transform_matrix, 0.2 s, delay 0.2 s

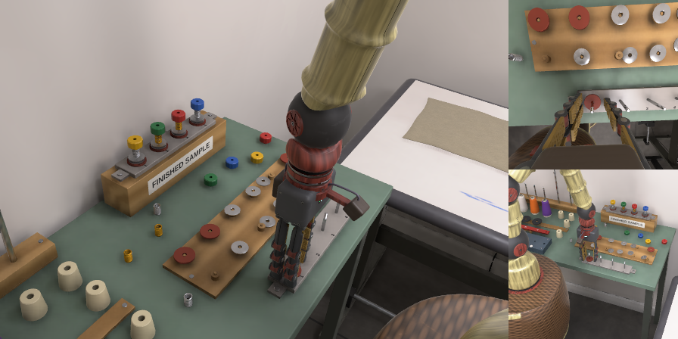R 363 -152 31, 0 0 -100, 3 -100 0, 46. Camera 147 349 623, 42 -68 -60, -82 -57 7
matrix: 1.000 0.026 0.001 0.363 0.026 -1.000 0.002 -0.152 0.001 -0.002 -1.000 0.031; gripper: 0.046

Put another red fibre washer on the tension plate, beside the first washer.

matrix: 1.000 0.026 0.001 0.369 0.026 -1.000 0.001 -0.147 0.002 -0.001 -1.000 0.072
